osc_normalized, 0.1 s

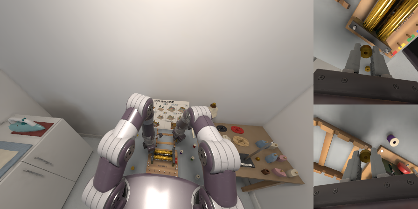R 461 -119 103, 1 0 -100, -77 -64 -1, 23. L 349 89 134, 0 0 -100, -90 -43 0, 24. Base. Camera 25 8 920, 72 7 -69, 10 -100 0

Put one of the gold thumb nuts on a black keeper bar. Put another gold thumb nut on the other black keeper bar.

[-0.086, 0.033, 0.041, 0.001, -0.010, 0.285, 0.72, -0.089, -0.027, 0.005, 0.009, 0.002, 0.151, 0.73, 0.000, 0.000, 0.000]
